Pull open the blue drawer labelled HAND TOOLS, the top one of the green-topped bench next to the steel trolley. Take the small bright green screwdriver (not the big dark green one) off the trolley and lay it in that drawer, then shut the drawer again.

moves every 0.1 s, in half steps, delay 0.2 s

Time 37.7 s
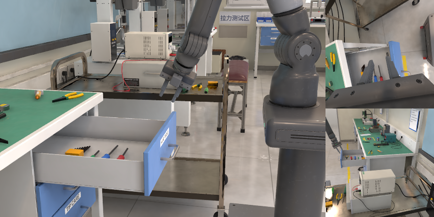C516 R504587592467584543590541489037e565447569

R526500614509502489500
R530502612511502487500
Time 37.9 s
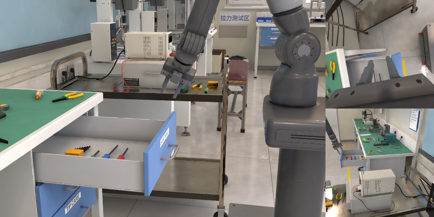C516 R506587604471584546592538490037e564447572

R534502611511502487500
R538502609509504487503
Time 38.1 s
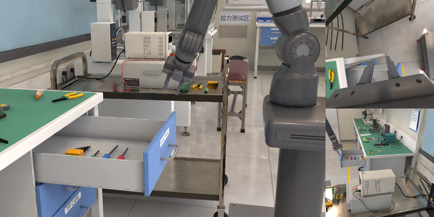C516 R509587617475584549594534490037e563447576

R542502607507504486500
R544502607507502486500
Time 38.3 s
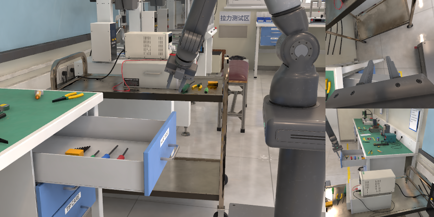C516 R513588628480583552595529490037e562448579

R547502606507502488500
R549502604505502488504
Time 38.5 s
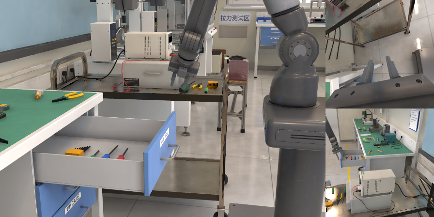C516 R517588640484583554596525490037e561449583

R549500604503502488500
R551500604501502490500
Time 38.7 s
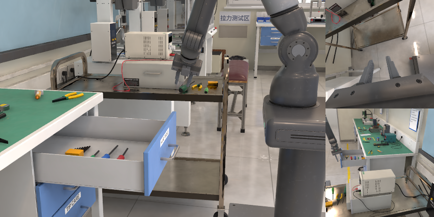C516 R523589651488582556597521490037e560450588

R549500604501500490500
R549500602499500490500e478522532
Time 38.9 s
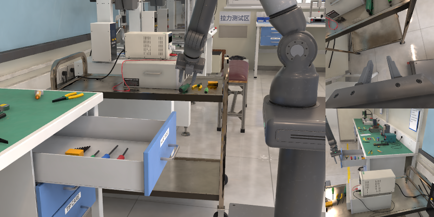C516 R528589662492582556598517489041e559452592

R549500602499502490500
R545498603499502490500e470530534
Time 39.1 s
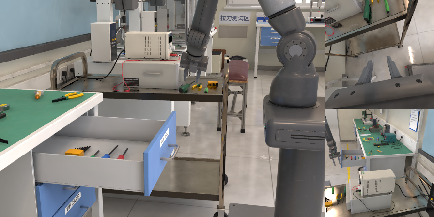C516 R533589673495583556599513489041e557454596

R541498601499500490503e504520562
R539498597499500492500e538510583
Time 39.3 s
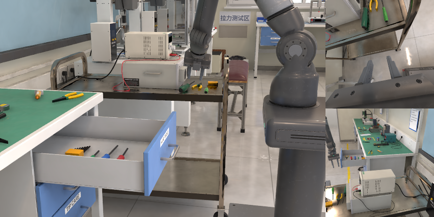C516 R538589684499583555599509488041e553457599

R537498595498502494500
R531500596498502494500
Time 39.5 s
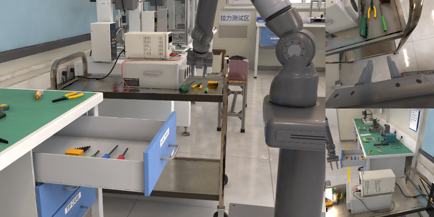C516 R543589695502584555599506488041e557459608

R526498590
R519498572500500496500
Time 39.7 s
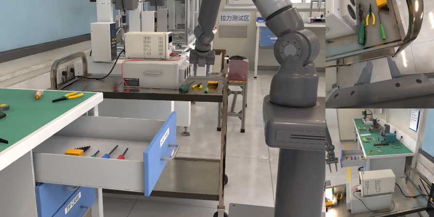C516 R546589705504584554599503487044e564460618

R511498547
R502498522
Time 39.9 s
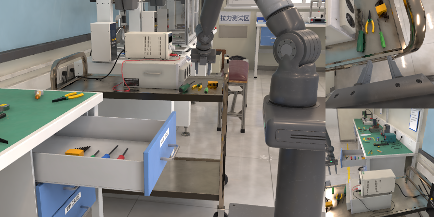C516 R549589714506584553599502487044e568462625

hold
R500500500
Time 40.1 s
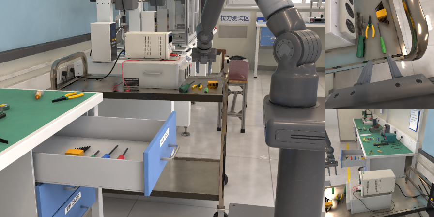C516 R550589718506584554599501487044e569463627

hold
R504508506
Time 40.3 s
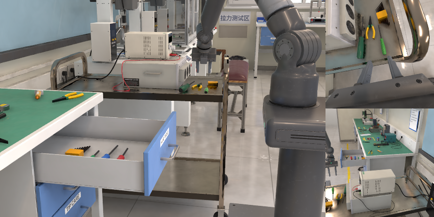C516 R550589719506584554599501487044e569463627

R507526519
R512546531498500500500
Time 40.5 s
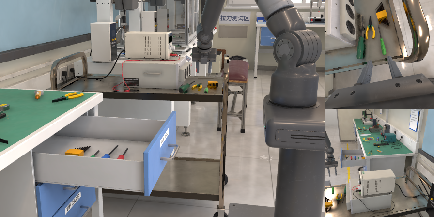C516 R550590719506584554599501487044e569463627

R515560541
R519568547500502500500
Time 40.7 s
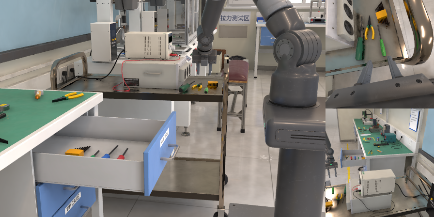C516 R551594722506584553599501487044e568467631

R519570547500502498500
R517564543
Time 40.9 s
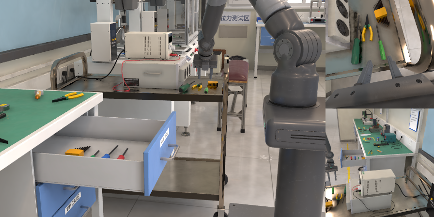C516 R553602727507585553599501486044e565473636

R511552537500500500500
R506540528
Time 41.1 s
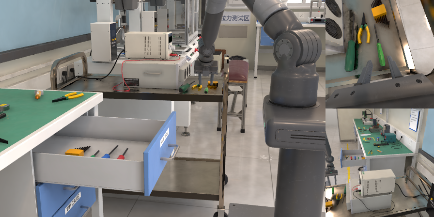C516 R555609732508585553599500486044e563480641

R505530520
R501522514
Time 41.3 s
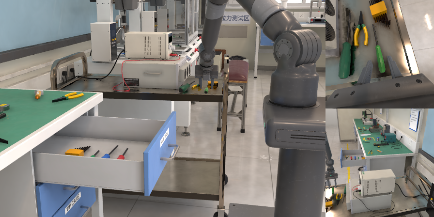C516 R556614735508585552599500486044e563484645

hold
hold
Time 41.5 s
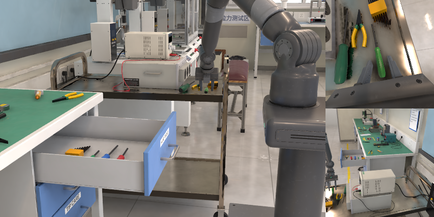C516 R556616737508585552599500486044e562487646

hold
hold
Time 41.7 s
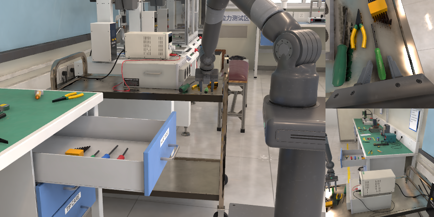C516 R556617737507585553599500486044e562487646

R500500500500500500460
R500500500500500500460
R500500500500500500460
R500500500500500500460
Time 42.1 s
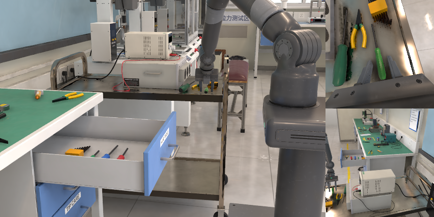C516 R556617737507585553599500486044e562487646

R500500500500500500467
hold
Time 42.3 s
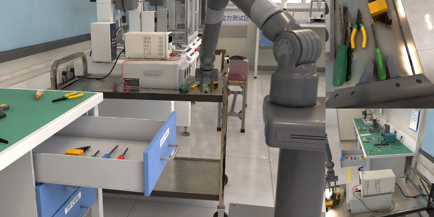C516 R556617737507585553599500486028e562487646

hold
hold
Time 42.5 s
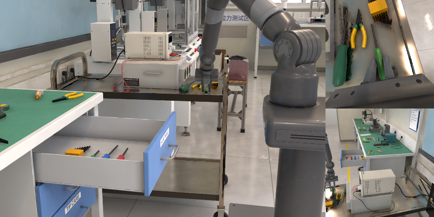C516 R556617737507585553599500486020e562487646

R500490496
R499472488
R494456475
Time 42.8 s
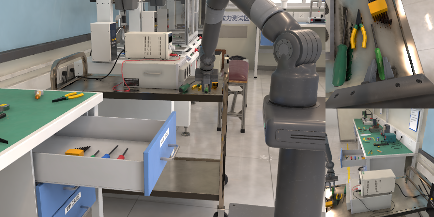C516 R556617737507585553599500486020e562486646

R487450461500498500500
R482448443500496500500
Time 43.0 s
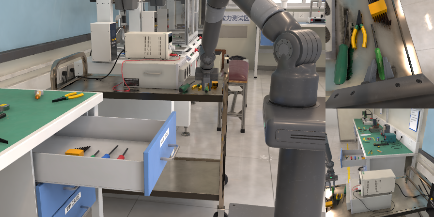C516 R556613736507585553599500486020e563482644

R477446426500494500500
R470446416498492500500
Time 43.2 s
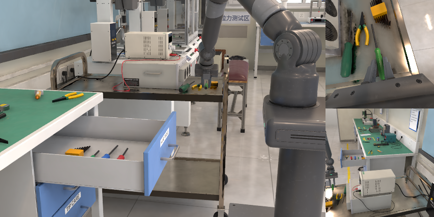C516 R554608731507585553599500487020e562477638

R468446412498492500500
R466450411500492500500
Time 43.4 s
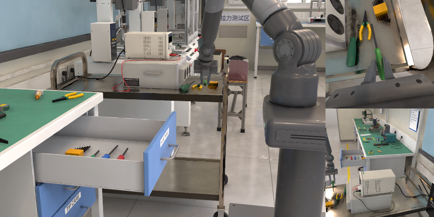C516 R551602722505585553599500490020e561470630

R460458409500492500500
R455466407498486498500
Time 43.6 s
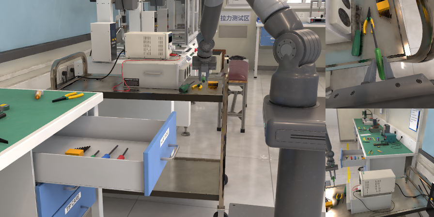C516 R548596713503585553600501493020e560464621

R451476406496476498500
R443486404494466500500
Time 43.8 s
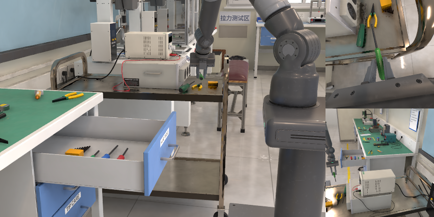C516 R543592703502585553600500496020e559460613

R441496406494464500500
R439502405494464500500
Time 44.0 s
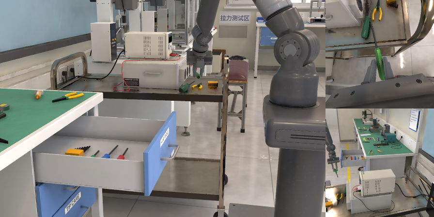C516 R538589693497586552600500507020e560456606

R437506405494464500500e463498429
R436506407494466498500e465500429
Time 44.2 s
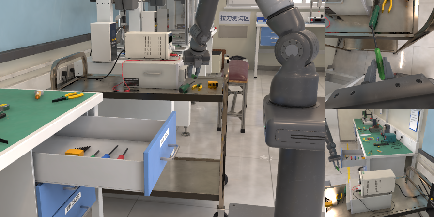C516 R531589683490587549598500520020e557455599

R436508407496466498500e478500440
R436506407496466498500
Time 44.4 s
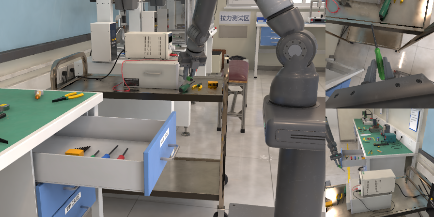C516 R524590673484588545594500533020e553455591

R436506407498466500500
R436506407500468502500
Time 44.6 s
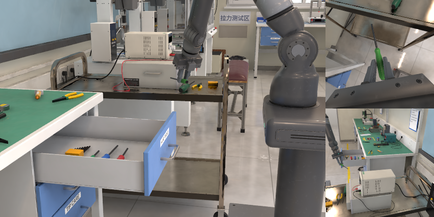C516 R518590663479588542589500545020e552455586

R436506407502470502500
R438506407502470502500
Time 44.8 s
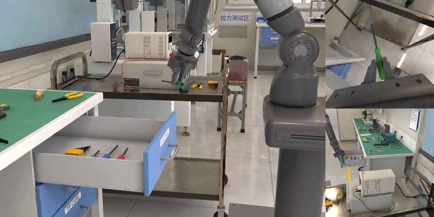C516 R511591653474589538583500556020e548456577

R438504407502470502500
R439506405502470502500
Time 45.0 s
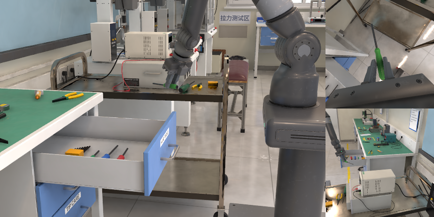C516 R504592643470588536577500564020e546457569

R441508404502468504500
R443508402502468504500
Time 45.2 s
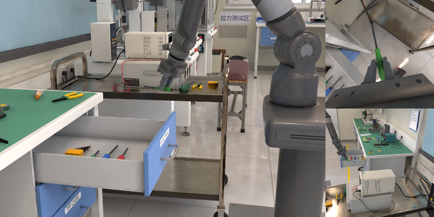C516 R498592633465588533569500572020e545458562

R447508402502470502500
R451510400502470502500
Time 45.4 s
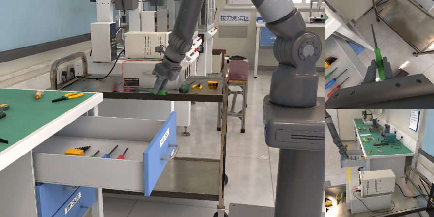C516 R491593623460587529560500580020e544460555

R455512397502468504500
R457512397502470504500
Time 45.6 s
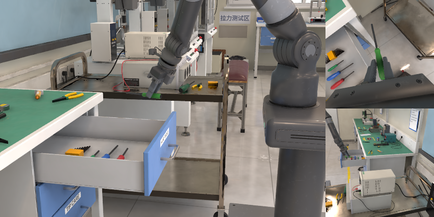C516 R486594612457587525551500586020e544461549

R463512401502472504500
R470512414500474502500
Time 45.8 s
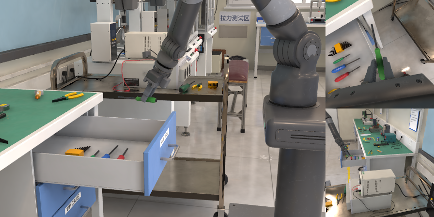C516 R481596601453586521540500592020e544464541

R477508432500480502500
R485506457500486502500
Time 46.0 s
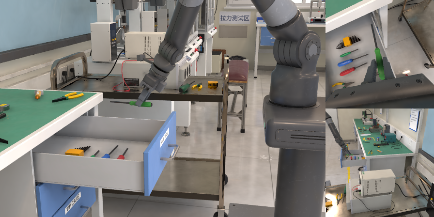C516 R477597591450585516530500595020e544465536

R493502479
R498500496
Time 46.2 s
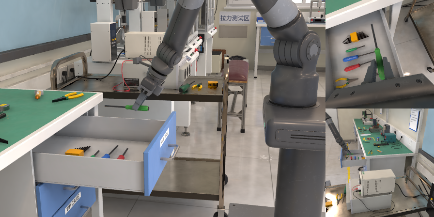C516 R475598584449585513524500597020e544466534

hold
hold
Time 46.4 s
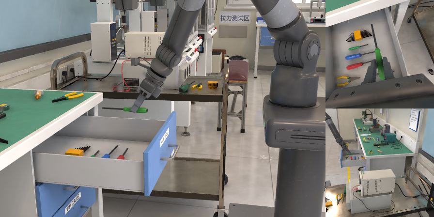C516 R474598583448585512522500597020e544467533

R486514503
R469532508
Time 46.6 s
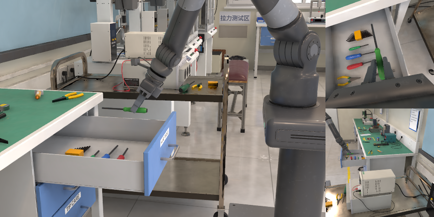C516 R474598583448585512522500597020e544467533

R453550513
R443560516e436570493
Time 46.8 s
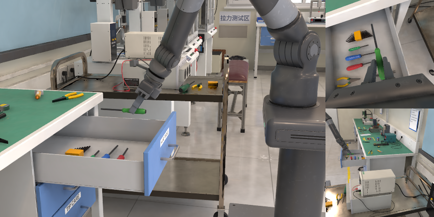C516 R471602584448585512523500597020e541470533

R439566516e436576497
R439564514e442572504
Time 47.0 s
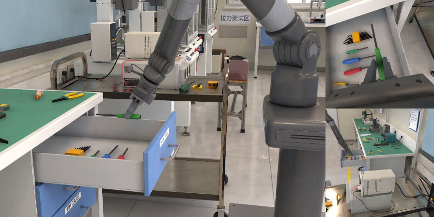C516 R465608585448585512523500597020e534477533

R437562514e445570510
R439562514
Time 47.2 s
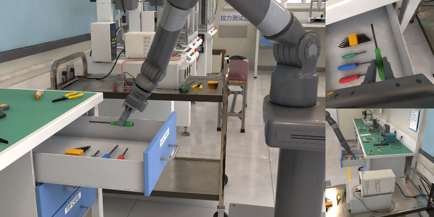C516 R458615587448585512523500597020e527485533

R447554512
R459542509
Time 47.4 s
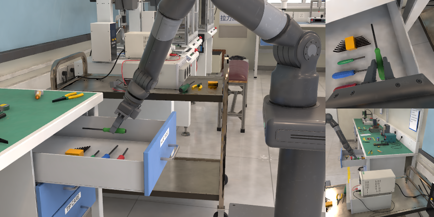C516 R452622588448585512523500597020e522492535

R472530506
R480522505
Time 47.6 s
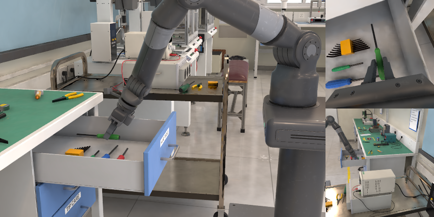C516 R447627589448585512523500597020e518498537

R486520505
R490518503500500500515
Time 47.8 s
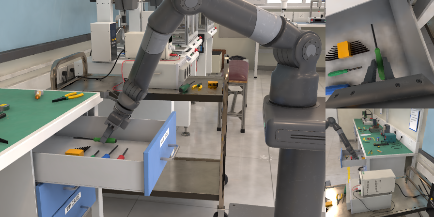C516 R445630590448585512523500597020e516500537

R494510502
hold
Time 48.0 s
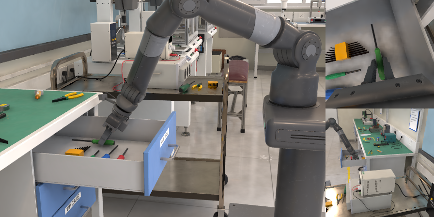C516 R443632590448585512523500597020e515503538

hold
hold
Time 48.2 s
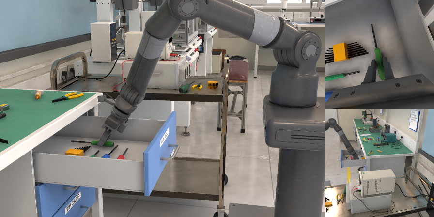C516 R443632590448585512523500597020e515503538

hold
hold
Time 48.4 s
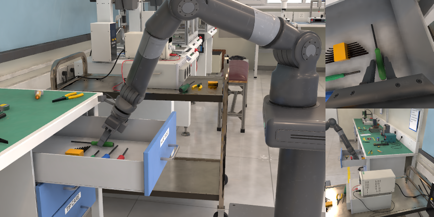C516 R443632590448585512523500597034e515503538

R500500500
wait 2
R512480497
R527458494
